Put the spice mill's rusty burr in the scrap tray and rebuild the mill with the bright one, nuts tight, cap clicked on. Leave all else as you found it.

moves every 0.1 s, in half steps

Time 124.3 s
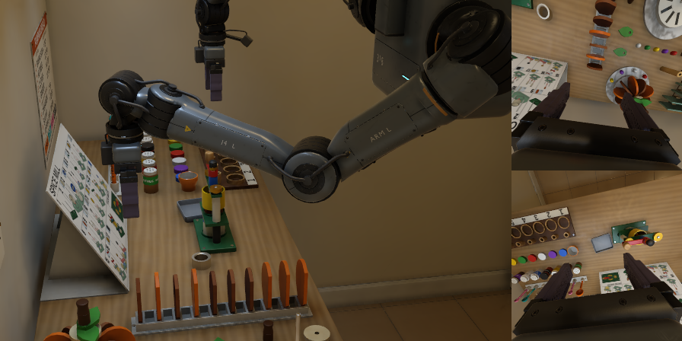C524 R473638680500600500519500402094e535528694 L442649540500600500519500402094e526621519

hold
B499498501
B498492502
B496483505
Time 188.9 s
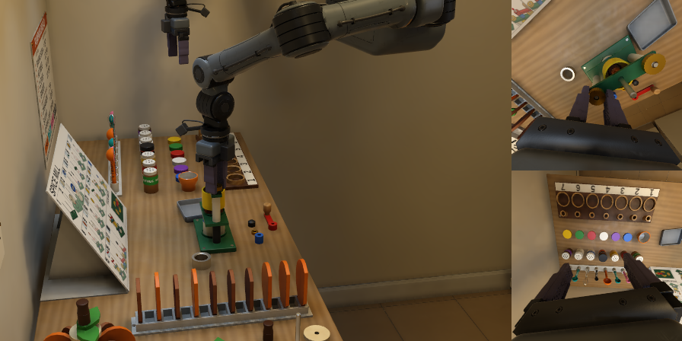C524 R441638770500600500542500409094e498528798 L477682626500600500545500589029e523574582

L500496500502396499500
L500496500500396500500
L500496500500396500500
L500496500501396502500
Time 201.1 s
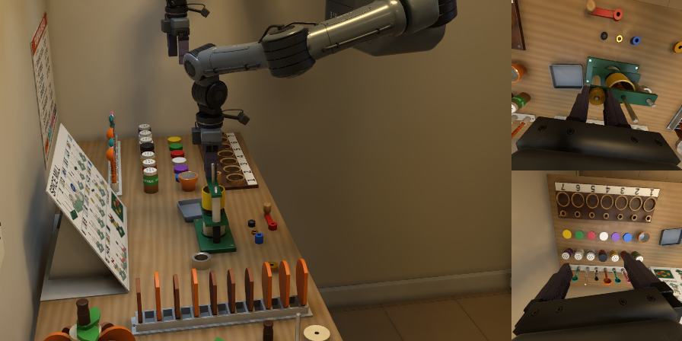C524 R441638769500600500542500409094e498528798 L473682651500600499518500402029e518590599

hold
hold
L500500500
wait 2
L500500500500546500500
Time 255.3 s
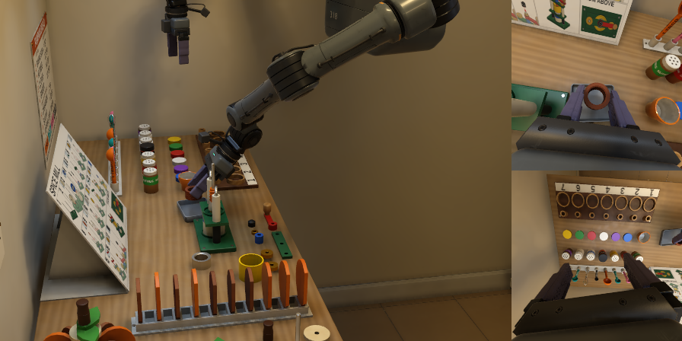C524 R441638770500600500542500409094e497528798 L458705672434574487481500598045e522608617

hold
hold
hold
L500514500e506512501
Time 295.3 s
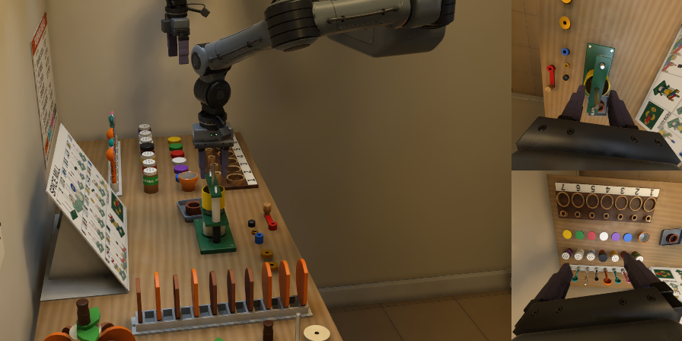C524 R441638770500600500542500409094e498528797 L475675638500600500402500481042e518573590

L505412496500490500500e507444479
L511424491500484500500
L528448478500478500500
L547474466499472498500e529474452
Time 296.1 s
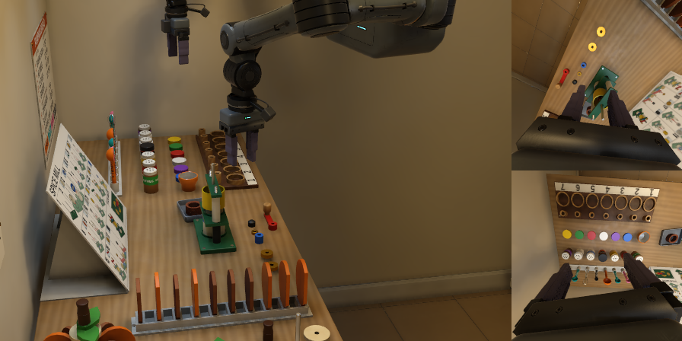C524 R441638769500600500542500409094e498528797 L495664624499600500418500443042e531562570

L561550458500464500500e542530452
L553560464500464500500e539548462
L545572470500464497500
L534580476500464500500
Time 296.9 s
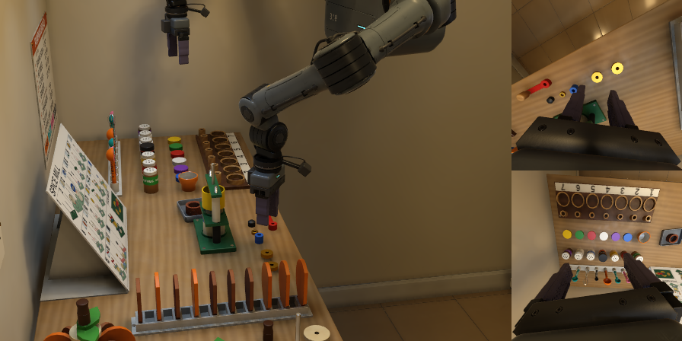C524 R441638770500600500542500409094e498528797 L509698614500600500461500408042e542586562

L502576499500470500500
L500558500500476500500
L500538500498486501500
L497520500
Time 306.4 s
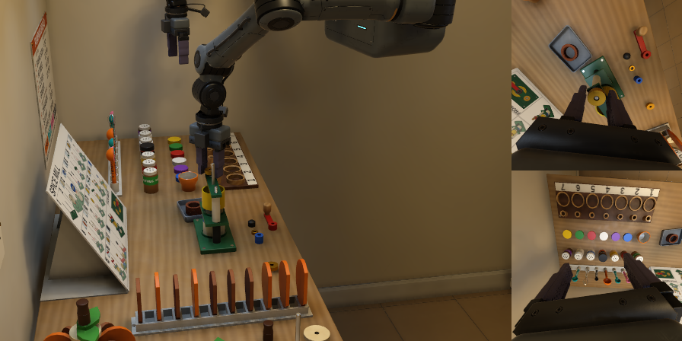C524 R441638770500600500542500409094e498528798 L473682650500600500586500450038e512566607

L500498500500454500500
L500498500500406500500
L500500500500392500500
L500502500500392500500
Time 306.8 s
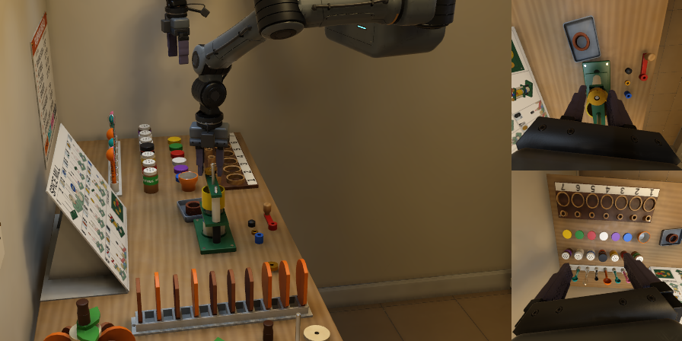C524 R441638769500600500542500409094e498528798 L473682651500600500600500503038e513571604

L500500500500392500500
L500500500500392500500
L500500500500392500500
L500500500500392500500
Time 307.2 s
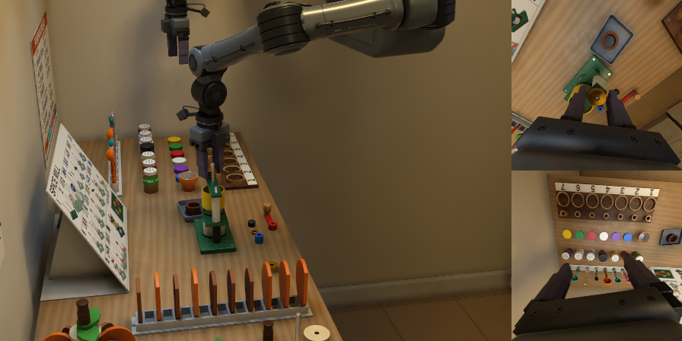C524 R441638769500600500542500409094e498528798 L473682651500600500565500576038e515579601

L499500498500390500500
L500500500500392500500
L501500502500392500500
L500500500499392498500e503508500
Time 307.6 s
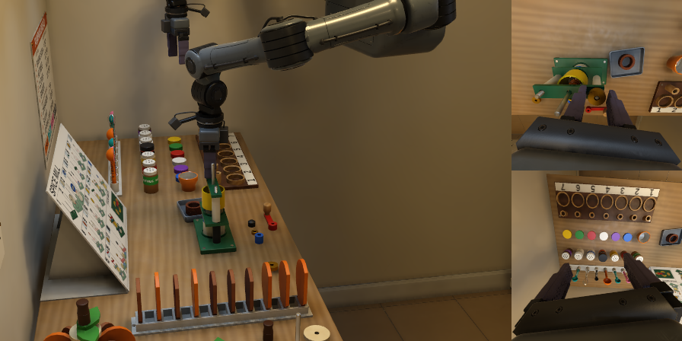C524 R441638770500600500542500409094e498528798 L473682651500600501487499599038e517586599

L499500498499392498500e500500503
L498500501500392500500e500498500
L503502500500392500500e498498501
L502500499500390500500e498502501
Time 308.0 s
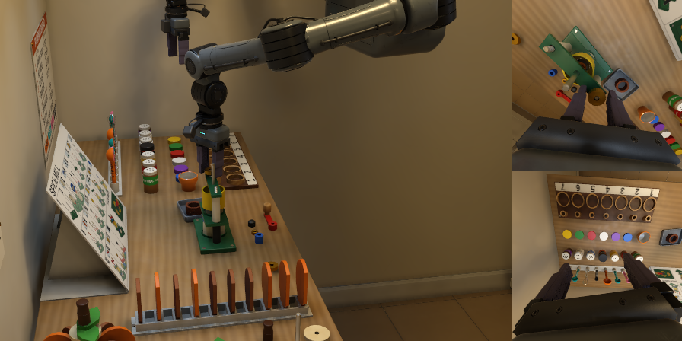C524 R441638769500600500542500409094e498528798 L473682651500600500418500557038e517586599

L500500500500390500500e498498501
L500500500500392500500e500500500
L500498500500392500500e498500501
L500500500500392500500e498498501
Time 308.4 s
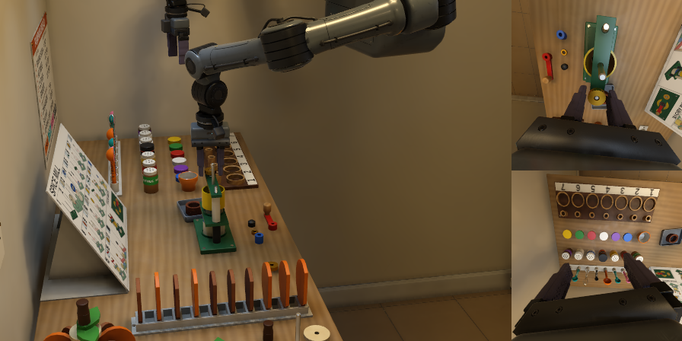C524 R441638770500600500542500409094e498528798 L473682651500600500403500478038e517586599

L500500500500392500500e502502499
L500500500500392500500e500496500
L500500500500392500500e502500499
L500500500500390500500e502500499
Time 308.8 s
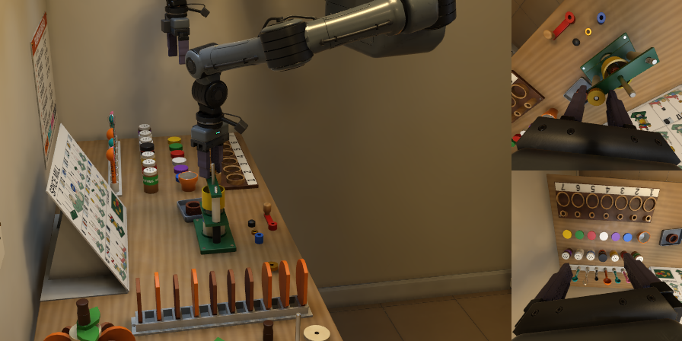C524 R441638769500600500542500409094e498528798 L473682651499600500451500413038e517586599

L500500500502390499500
L500500500502400499500
L500500500500438500500
hold
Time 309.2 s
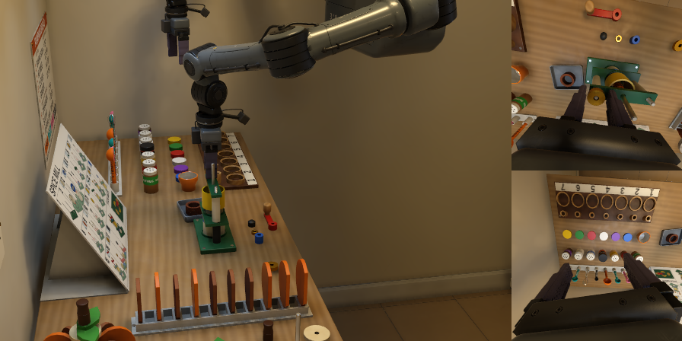C524 R441638769500600500542500409094e498528798 L473682650500600500517500401038e518590598

L498500501500498500500
L500500500500500500462
hold
hold
hold
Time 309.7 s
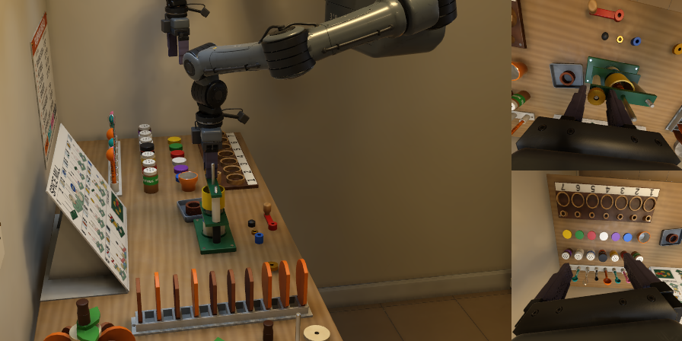C524 R441638770500600500542500409094e498528798 L473682650500600500519500402038e518590599

hold
hold
hold
hold
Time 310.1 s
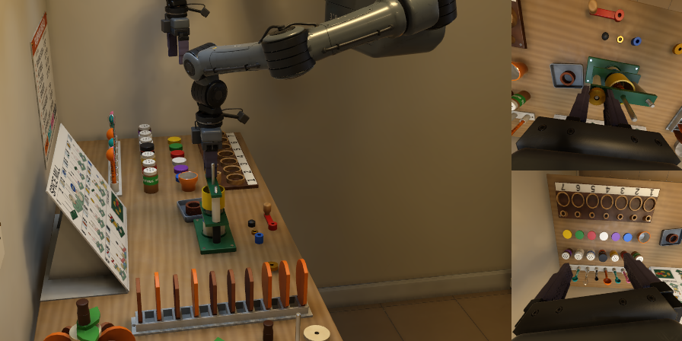C524 R441638770500600500542500409094e498528798 L473682651500600500518500402029e518590599

L500500500500546500500e494482502
L500500500500592500500
L500500500500608500500
L500500500500608500500
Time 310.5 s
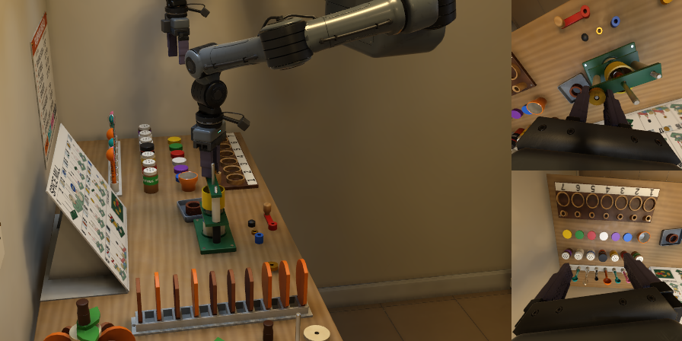C524 R441638769500600500542500409094e498528798 L473682651500600500454500411029e517585599

L502500499500608500500e489466509
L502500499500610500500
L502500499500610500500
L500500500500608500500e489464516
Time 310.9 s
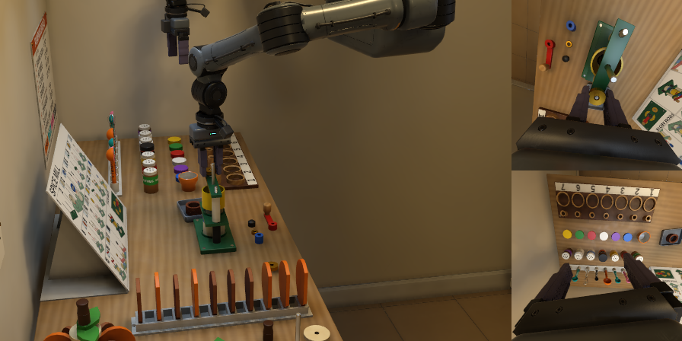C524 R441638770500600500542500409094e498528798 L473682651500600500403500474029e515578601

L500500500500608500500
L499500498498608501500
L499500498498608501500
L499500498500608500500e492462522
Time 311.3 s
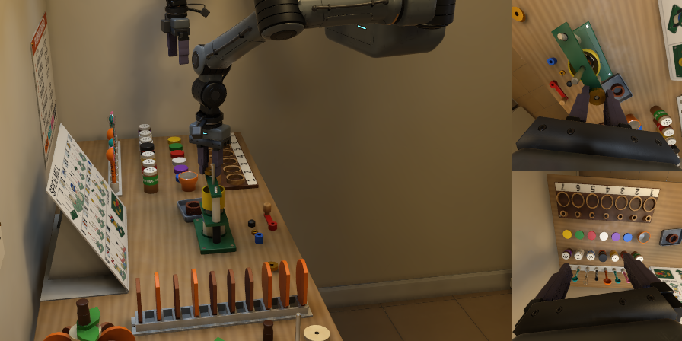C524 R441638770500600500542500409094e498528798 L473682651500600500416500554029e513571604

L499500498500610500500e495470519
Re500498500 L499500498498610501500e498488507
Re499498498 L499500498500608503500e500496503
Re498498497 L499500498500608500500e502500499
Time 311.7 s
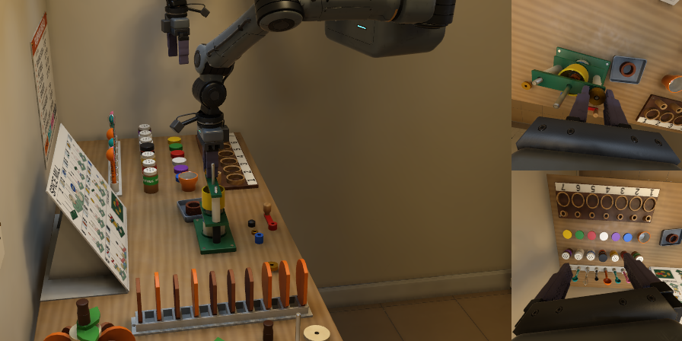C524 R441638770500600500542500409094e498528798 L473682651500600500484500599029e512566607

L499500498500608500500e500504497
L499500498500608500500e500504497
Re500502500 L499500498500608500500e500500500
L500500500500610500500e498498501
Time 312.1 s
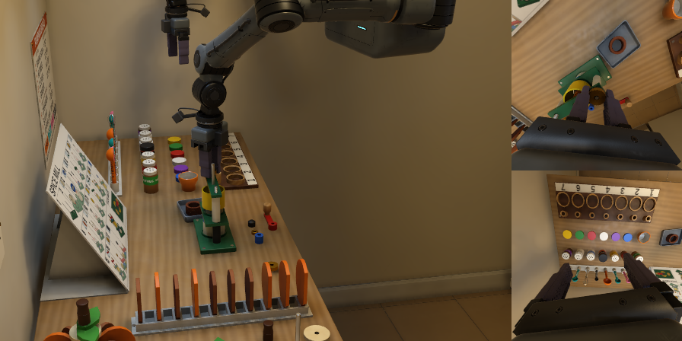C524 R441638770500600500542500409094e498528797 L473682651500600500562500579029e512567607

Re500498500 L500500500500610500500e500500500
L500500500500608500500e500500500
L500500500500608500500e498496501
L500500500500608500500e498496501
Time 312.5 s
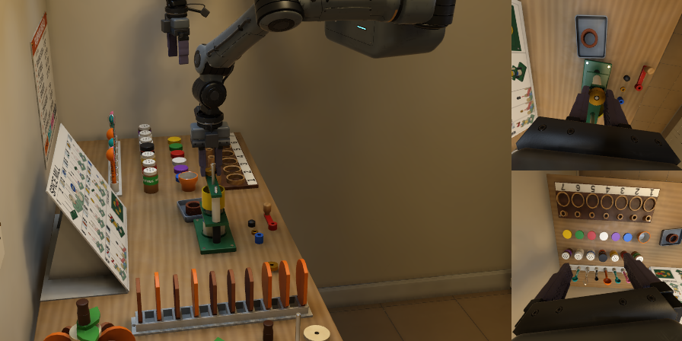C524 R441638770500600500542500409094e498528797 L473682651500600500600500507029e512567607

L500500500500610500500e499500498
L500500500500602500510
L500500500500562500500
L500500500500522500500
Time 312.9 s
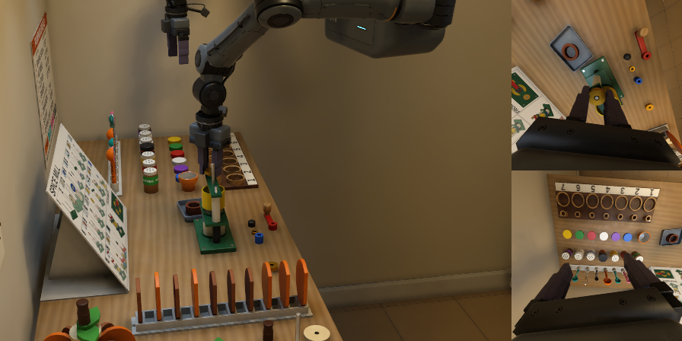C524 R441638770500600500542500409094e498528797 L473682651500600500587500450029e512565608

hold
hold
hold
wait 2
L500500500500454500500
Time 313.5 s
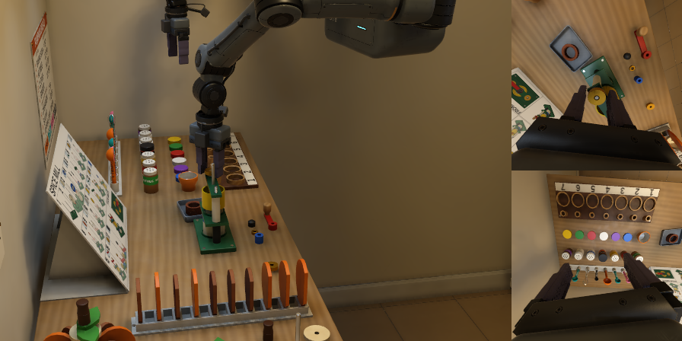C524 R441638770500600500542500409094e498528797 L473682650500600500587500450039e512565608

L500500500500408500500
L500500500500392500500
L500500500500390500500
L500500500500392500500
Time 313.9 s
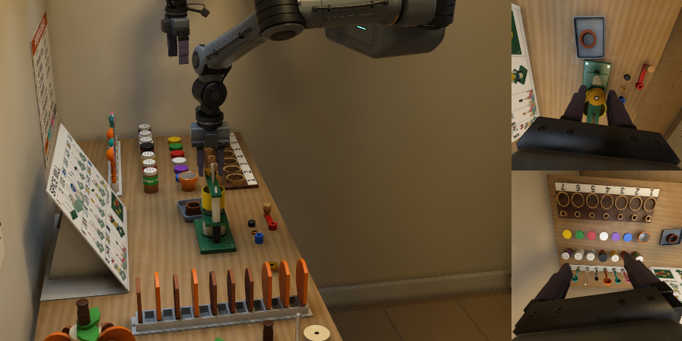C524 R441638770500600500542500409094e498528797 L473682651500600500597500524039e513572604

L500502500500392500500
L499502498500392500500
L499500498500392500500
L500500500500392500500
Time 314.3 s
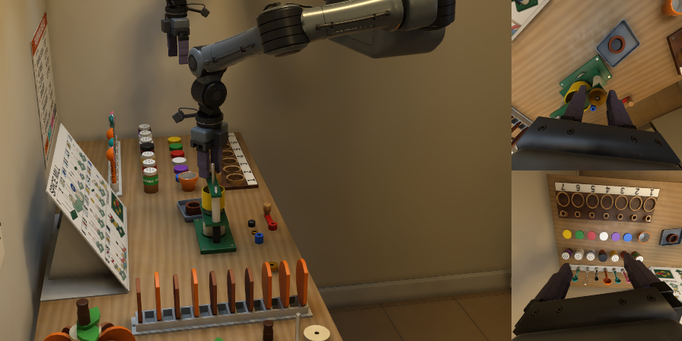C524 R441638770500600500542500409094e498528797 L473682650500600500557500582039e515580601

L500500500500392500500
L500500500500392500500
L500500500500392500500e504520499
L500500500500392500500e501510502
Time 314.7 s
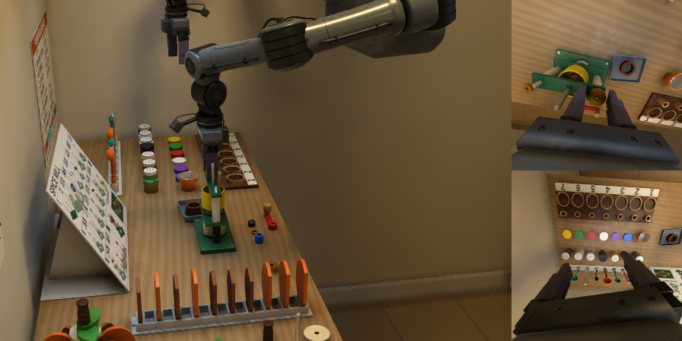C524 R441638770500600500542500409094e498528797 L473682650500600500467500594039e517586599

L500500500500390500500e500502500
L502502499500390500500e500504500
L500500500500392500500e500498500
L500500500500392500500e498500501
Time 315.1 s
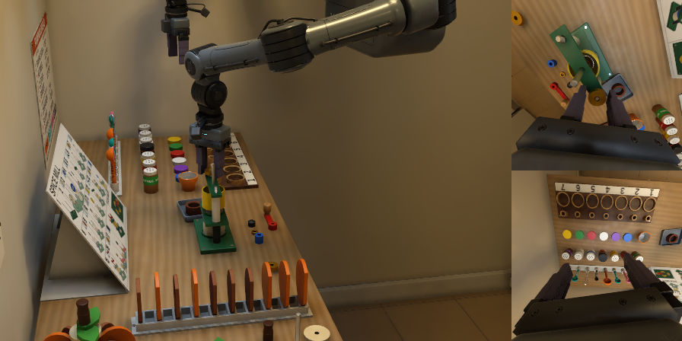C524 R441638770500600500542500409094e498528797 L473682650500600500408500539039e517587599

L500500500500392500500e498500501
L501500502500392500500e500498500
L500498500500392500500e500498500
L500500500500392500500e498498501
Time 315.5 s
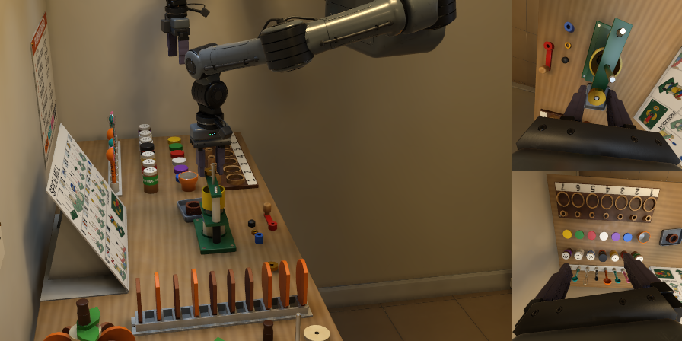C524 R441638770500600500542500409094e498528797 L473682651500600500409500458039e517586599

L500500500500392500500e502502499
L500500500500392500500e500504503
L500500500500390500500e500496500
L500500500502390499500e500502500
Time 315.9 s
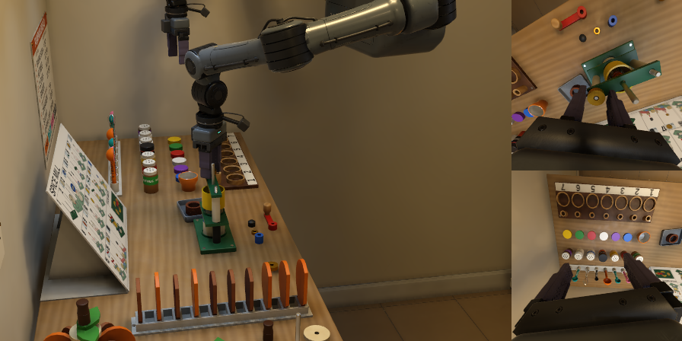C524 R441638770500600500542500409094e498528797 L473682651500600500470500405039e517586599

L500500500502398499500
L500500500500438500500
L500500500500480500500
hold
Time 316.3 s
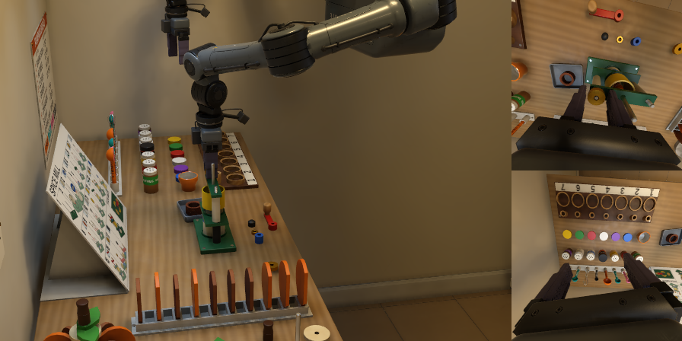C524 R441638770500600500542500409094e498528797 L473682650500600500518500402039e518589599

L500500500500500500461
hold
hold
hold
hold
